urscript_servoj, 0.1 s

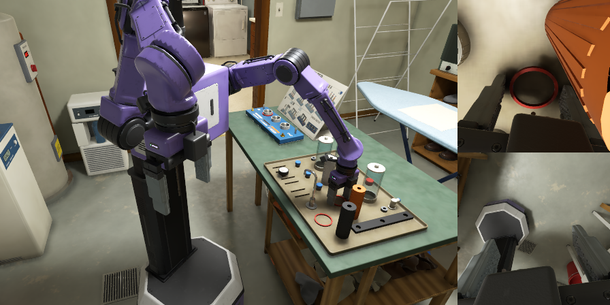R joints 170 -14 -35 100 47 -95 -8, 419 -383 416, 0 0 -100, 0 -100 0, 94. L joints 116 -10 -13 84 39 -42 -35, 551 260 18, 0 0 -100, -45 -89 0, 70. Torso joints 726. Base. Camera 723 -674 736, -50 70 -51, 82 58 -1
servoj([2.9599, -0.2507, -0.6073, 1.7510, 0.8163, -1.6648, -0.1389]) # right
rq_move(0) # right
servoj([2.0238, -0.1814, -0.2241, 1.4607, 0.6792, -0.7335, -0.6155]) # left
rq_move(66) # left
set_torso([0.726])
set_base([0.000, 0.000, 0.0000])

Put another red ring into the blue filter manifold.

rq_move(175) # left
set_base([0.000, 0.000, 0.0001])
